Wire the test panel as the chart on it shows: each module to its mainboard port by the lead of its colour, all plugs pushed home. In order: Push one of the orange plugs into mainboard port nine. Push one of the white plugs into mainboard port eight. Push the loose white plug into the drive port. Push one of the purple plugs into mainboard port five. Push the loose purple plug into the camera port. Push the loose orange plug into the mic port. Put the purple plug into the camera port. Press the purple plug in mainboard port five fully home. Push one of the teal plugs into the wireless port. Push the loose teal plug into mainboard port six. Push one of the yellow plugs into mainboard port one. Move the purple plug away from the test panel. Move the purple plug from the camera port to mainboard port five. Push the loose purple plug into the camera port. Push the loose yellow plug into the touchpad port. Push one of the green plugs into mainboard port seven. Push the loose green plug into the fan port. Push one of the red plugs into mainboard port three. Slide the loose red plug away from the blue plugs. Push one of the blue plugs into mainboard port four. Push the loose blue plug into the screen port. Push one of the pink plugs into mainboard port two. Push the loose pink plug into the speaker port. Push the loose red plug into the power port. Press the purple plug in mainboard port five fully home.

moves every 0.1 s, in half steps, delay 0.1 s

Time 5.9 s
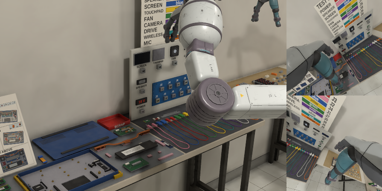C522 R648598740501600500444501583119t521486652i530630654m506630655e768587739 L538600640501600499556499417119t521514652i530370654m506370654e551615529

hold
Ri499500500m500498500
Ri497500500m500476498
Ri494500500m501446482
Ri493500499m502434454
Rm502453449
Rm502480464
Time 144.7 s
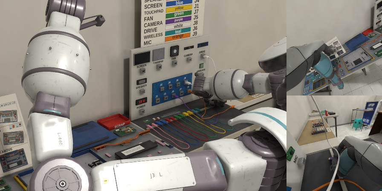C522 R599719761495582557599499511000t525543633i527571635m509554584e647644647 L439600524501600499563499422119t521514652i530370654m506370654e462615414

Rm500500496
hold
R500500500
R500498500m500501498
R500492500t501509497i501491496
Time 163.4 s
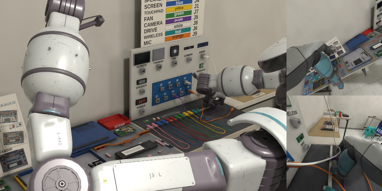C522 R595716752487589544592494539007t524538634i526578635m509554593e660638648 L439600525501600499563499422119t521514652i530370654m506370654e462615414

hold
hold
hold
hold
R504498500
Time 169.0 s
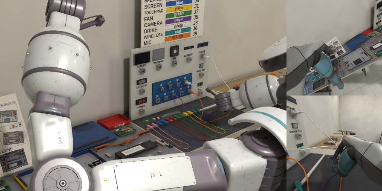C522 R609706735489572569574460553000t524544632i527570636m509555579e690633643 L439600525501600499563499422119t521514652i530370654m506370654e462615414

R535458458520490476500e546486484
R533462461518492480500
R529470466515494482500
R522478475512494486500
R514508489506498491500
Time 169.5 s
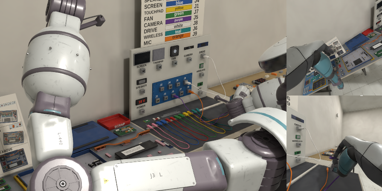C522 R619694724498560580558435550000t524544632i527570636m509555579e703630638 L440600524501600499563499422119t521514652i530370654m506370654e462615414

R505536504
R495554522498502501500e466516514
R485558537498502504500e457516517
R476546552498502504500e449514519
R467534562497502502500
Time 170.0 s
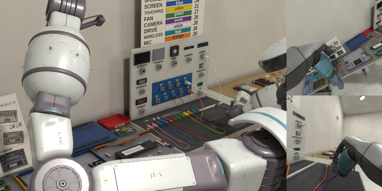C522 R619703727498559581558434549000t524544632i527570636m509555579e697633640 L439600525501600499563499423119t521514652i530370654m506370654e462615414

R462520565497502502500
R463512562496502505500e444510515
R467508553e447506513
R471504541497502502500
R481506526492504507500
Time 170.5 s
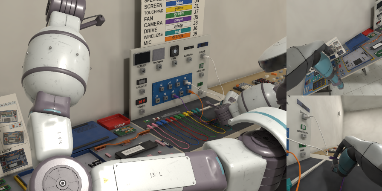C522 R608710745498561579560437549000t524544632i527570636m509555579e679637645 L439600525501600499563499423119t521514652i530370654m506370654e462615414

R487504517491504512500
R490506515487506517500
R487508517484510519500
R484510519483510522500
R482512520481510523500e481498504
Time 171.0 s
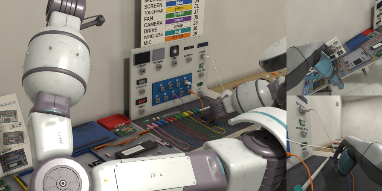C522 R604712750494569572572453551000t524544632i527570636m509555579e675639646 L440600524501600499563499422119t521514652i530370654m506370654e462615414

R485512521480510524500e480496505
R485510521480510524500
R485512518481510523500
R487514517482510520500
R490512515484508517500
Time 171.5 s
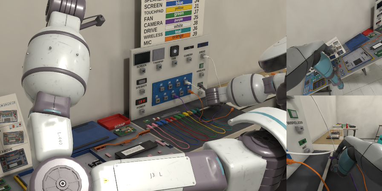C522 R599716755484579560584479549000t524544632i527570636m509555579e670640647 L440600524501600499563499422119t521514652i530370654m506370654e462615414

R492510510489506513500
R496510505494504509500
R497510502i502491495
R498508501t501503499i501496497m500500503
Rt501496501i500504499m500498508
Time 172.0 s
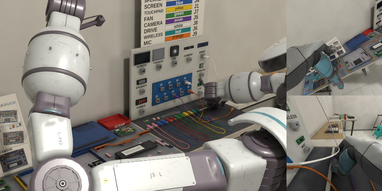C522 R598719757480582554588490547000t524544632i527570636m509555579e668641647 L439600525501600499563499422119t521514652i530370654m506370654e462615414

R499500498497508507500t500492502i499510499m500499509
R499498498493514511500t500491503i499510500m499500508e489494502
R501492497495514510500t500494501m499501507
R503486493497510507500
R504492495497506502500t500500499
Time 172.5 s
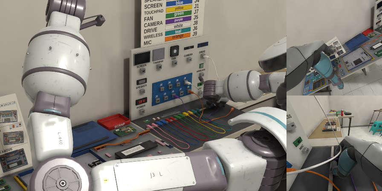C522 R597719756479582554592497540012t524535634i526581635m508554590e667640647 L439600525501600499563499422119t521514652i530370654m506370654e462615414

R502496499
hold
hold
hold
hold
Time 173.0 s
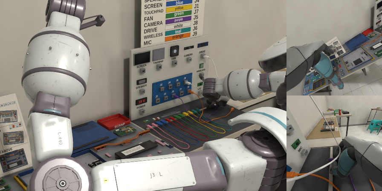C522 R598718756479582553593499538013t524535633i526581635m508555593e667640647 L439600525501600499563499422119t521514652i530370654m506370654e462615414

R498500501
hold
R497502499
hold
R500500500
hold
R501496502500496500500
